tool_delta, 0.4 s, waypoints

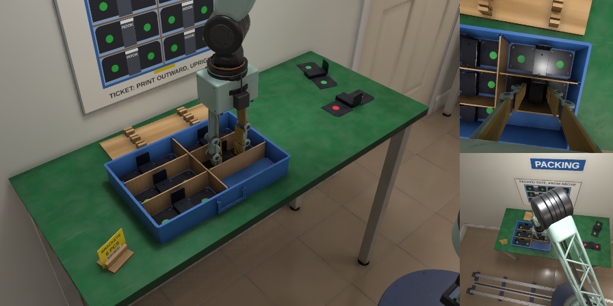R -9 726 883, 0 100 0, 80 0 61, 60. Camera 758, 0 63 77, 100 1 0

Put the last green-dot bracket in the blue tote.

R503508441500500498500
